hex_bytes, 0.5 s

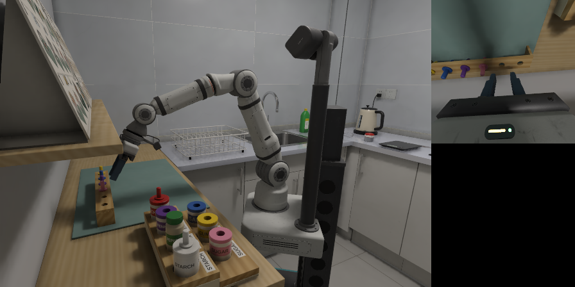R -334 299 773, -44 87 -22, 44 -1 -90, 31. Base. Camera 435, 0 24 97, 100 0 0

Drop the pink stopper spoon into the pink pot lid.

7B556C8D18097E87F7B75800800800
